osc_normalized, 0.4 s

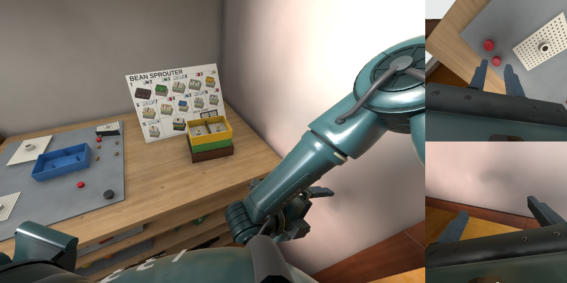R 352 -170 93, 48 -82 -33, 38 -15 91, 110. L 78 667 51, 0 0 -100, 97 -25 0, 31. Base. Camera 110 22 488, 72 19 -67, 26 -97 0

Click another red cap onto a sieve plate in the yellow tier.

[0.000, 0.000, 0.000, 0.000, 0.000, 0.000, -1.00, 0.006, -0.009, -0.116, 0.000, 0.000, 0.000, 0.43, 0.000, 0.000, 0.000]
